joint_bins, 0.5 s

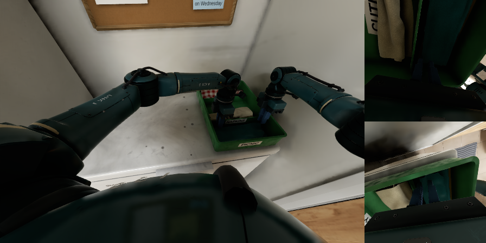R joints 81 15 -89 37 85 -92 -92, 601 -212 61, -15 -8 -98, -90 -41 17, 14. L joints 80 2 -91 56 -88 85 -12, 513 -23 59, -15 -7 -99, -89 -42 17, 14. Torso joints 433. Base. Camera 104 24 508, 62 20 -75, 31 -95 0

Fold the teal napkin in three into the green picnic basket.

144 176 132 213 133 139 164 34 151 136 126 175 116 135 168 33 129 128 128 128
